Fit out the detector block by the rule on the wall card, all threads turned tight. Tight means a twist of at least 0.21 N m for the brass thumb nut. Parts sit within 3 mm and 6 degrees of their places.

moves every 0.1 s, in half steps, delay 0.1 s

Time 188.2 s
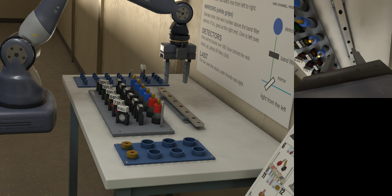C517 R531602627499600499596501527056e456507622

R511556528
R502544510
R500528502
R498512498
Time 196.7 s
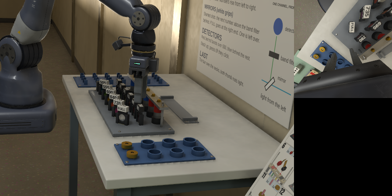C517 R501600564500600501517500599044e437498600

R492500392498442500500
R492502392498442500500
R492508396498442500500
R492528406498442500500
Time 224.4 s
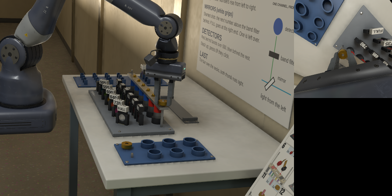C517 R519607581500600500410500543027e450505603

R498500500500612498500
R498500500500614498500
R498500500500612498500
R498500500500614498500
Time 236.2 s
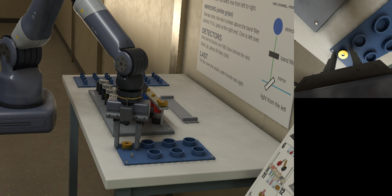C517 R494626541500600500599500489044e447510581

R498498500
hold
hold
R500500500500500500460
hold
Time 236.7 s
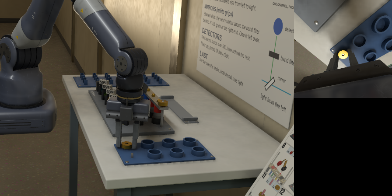C517 R494625541500600500599500489028e447510581

hold
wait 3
R500476502
R500448502500496500500
R498420500500476500500
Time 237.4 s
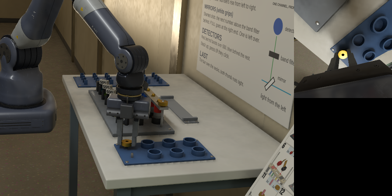C517 R494622541500600500599500489027e446509582

R498406502500452500500
R498404518500426500500
R499418540500408502500
R499446566500402502500
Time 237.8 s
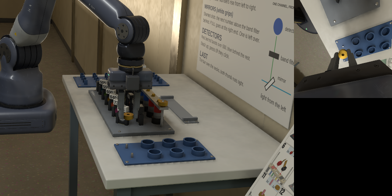C517 R494603543501600500595500532027e439503588

R498474586500398502500
R498490596500396502500
R498496598502398500500
R498500598502398500500
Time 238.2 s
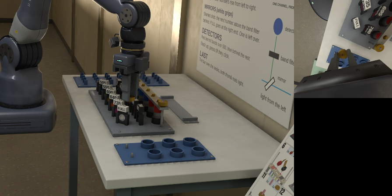C517 R494598562500600499546501589027e433497599

R498500596500400500500
R498498596500400502500
R498498598502398502500
R498500596502400500500
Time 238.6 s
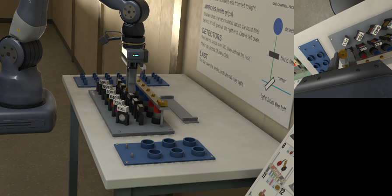C517 R494598583500600499471501596027e428494608

R498500596500400500500
R498498596500400500500
R498498596502400500500
R496500594502400502500
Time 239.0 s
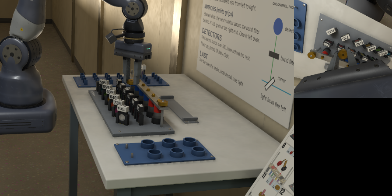C517 R493598604500600499413501549027e424492614

R498500598500398502500
R498498598500400500500
R498498596502400500500
R498498596502398500500
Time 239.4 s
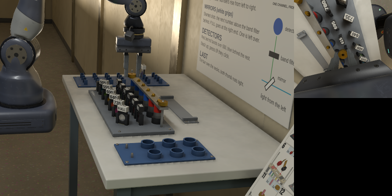C517 R493598625500600499403500476027e423492619

R498498598502398500500
R498498596500400500500
R498500596500400500500
R500500596502400500500
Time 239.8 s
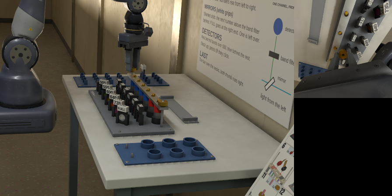C517 R492598646500600499448499415027e425493625

R500500596502400500500
R498500588500406500500
R498504580500416500500
R499512552502450500500
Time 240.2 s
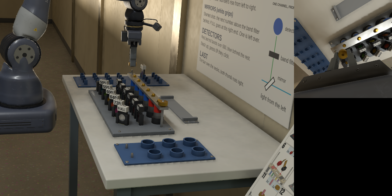C517 R492598667500600499518499402027e429494632

R500518522502482500500
R500510504
hold
R500500498
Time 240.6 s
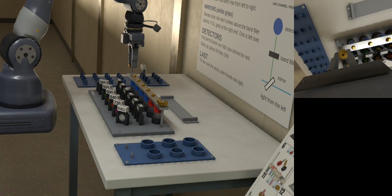C517 R492601672500600500533500406027e431496635

hold
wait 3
R500498496
hold
hold
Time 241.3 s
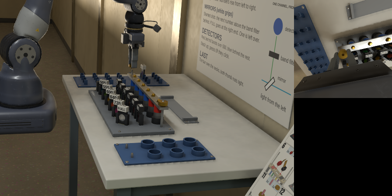C517 R492601671500600500532500405027e431496635

hold
R498502500
R496506502
R496508502
R498510500
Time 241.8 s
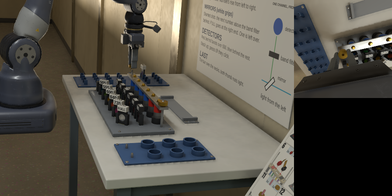C517 R492601672500600500532500405027e432496636

R500512498
R500516498
R498518498
R498516498
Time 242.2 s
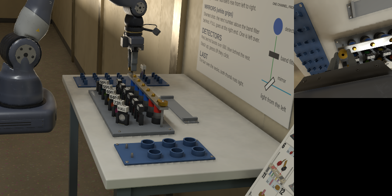C517 R492604672500600500532500405027e433497637

R498510498
hold
hold
R498504498500548502500
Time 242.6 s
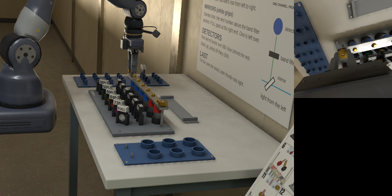C517 R492606672501600500532500405027e434497637

R500502498500594502500
R500502498500612500500
R500502498502614500500
R500502498502614500500
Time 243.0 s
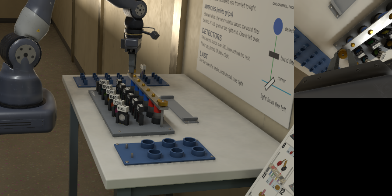C517 R492606672500600500479500402027e434497637

R500502498502612500500
R500502498502612500500
R500502498502612500500
R500502498502614500500
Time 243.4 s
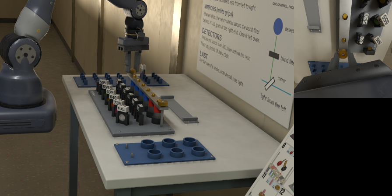C517 R492606672500600500413500451027e434497637

R500502498502612500500
R500502498502614500500
R500502498502614498500
R500502498502612498500
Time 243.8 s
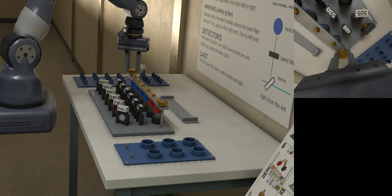C517 R492606672500600500406500533027e434497637

R500502498500612500500
R500502498500612500500
R500502498502614500500
R500502498502614500500
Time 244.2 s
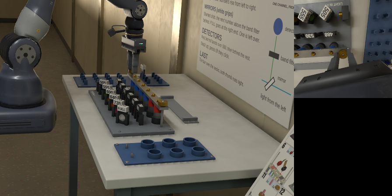C517 R492606672500600500461500592027e434497637

R500502498502612500500
R500502498502612500500
R500502498502614498500
R500502498502614498500
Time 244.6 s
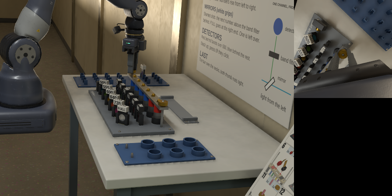C517 R492606672499600500542500591027e434497637

R500502498502614500500
R500502498502612500500
R498502498502612498500
R498502498502614498500
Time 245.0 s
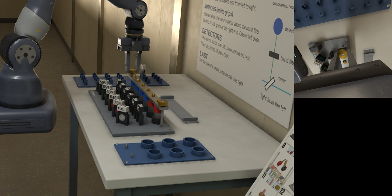C517 R492606672500600500596500529027e434497637

R498502498500612500500
R500502498500614500500
R500502498502606500500
R500502498500566500500
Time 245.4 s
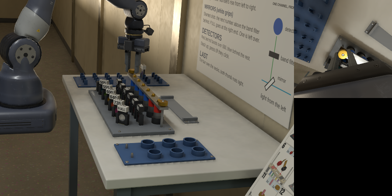C517 R492606672500600500585500447027e434497637

hold
hold
hold
R500502498500500500510
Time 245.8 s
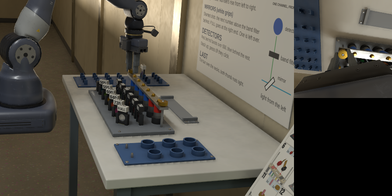C517 R492606672500600500566500425027e434497637

hold
hold
hold
R498498500500476500500
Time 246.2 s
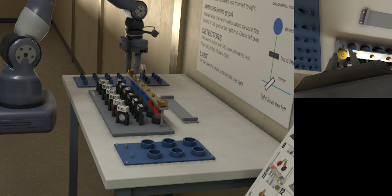C517 R492607672500600500566500425037e434498637

R500496500500430500500
R500496498500398500500
R500498498500390500500
R498498498500388500500
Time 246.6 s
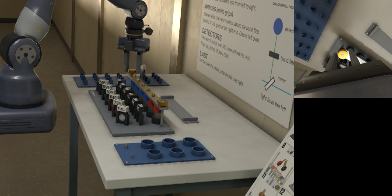C517 R492606672500600500595500470037e434497637

R498498498500386500500
R500498498500388500500
R500500498500388500500
R500500498500388500500
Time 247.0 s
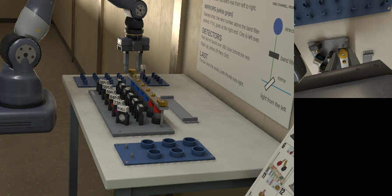C517 R492606672500600500585500552037e434497637

R498500498500390500500
R500498500500388500500
R500498500498388500500
R500500498498386500500
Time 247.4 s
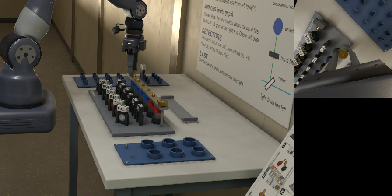C517 R492606672500600500518500598037e434497637

R498500498500388500500
R498500498500388500500
R500498498500386500500
R500498498500386500500
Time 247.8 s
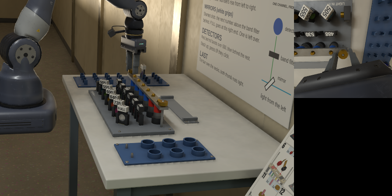C517 R492606672500600500438500578037e434497637

R500498498500390500500
R498500498498390500500
R500500500498388500500
R500500500500388500500
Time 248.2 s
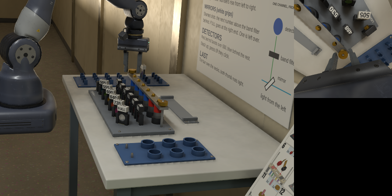C517 R492606672500600500400500506037e434497637

R500498498500386500500
R498498498500390500500
R498498498500388500500
R498500498500388500500
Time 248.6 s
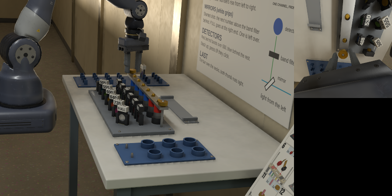C517 R492606672500600500429500429037e434497637

R500500498500388500500
R500500498500412498463
R500498498500456498500
hold
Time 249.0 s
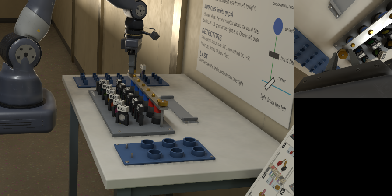C517 R492606672500600500492500400032e434497637

hold
hold
hold
R500498498500526500500
R500498498500570500500
